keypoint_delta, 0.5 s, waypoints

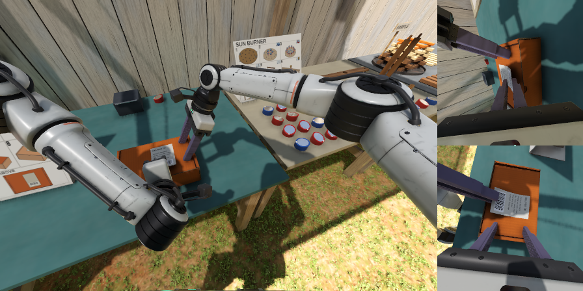R -117 417 364, -41 90 -12, -33 -2 94, 71. L -171 405 280, -33 54 77, 18 84 -51, 13. Base. Head 0 48. Camera 511, 0 74 67, 100 0 0

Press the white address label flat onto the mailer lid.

R499513501506498492503503501 L483461541529553441523568457 B500500500 E499499
